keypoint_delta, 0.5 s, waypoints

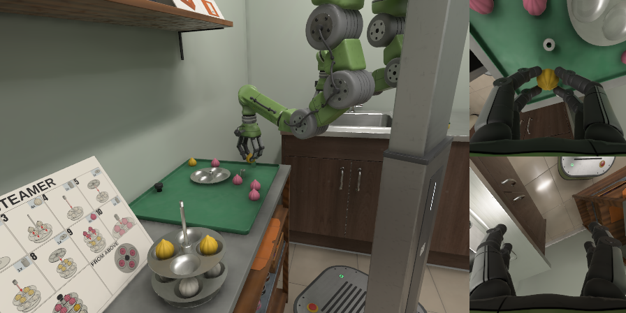R 438 278 1453, 0 100 0, -73 0 -69, 126, tips 18 -74 147, 18 74 147, -18 74 147, -18 -74 147. L 46 410 1144, 0 100 1, -75 -1 66, 19, tips 19 18 146, 18 -17 146, -18 -18 146, -18 18 146. Base. Camera 490, -2 33 94, 100 5 0

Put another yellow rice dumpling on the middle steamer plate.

R500500499499499501499500501 L437490375522499504502499531t500498499i500503499m500504499r500496499
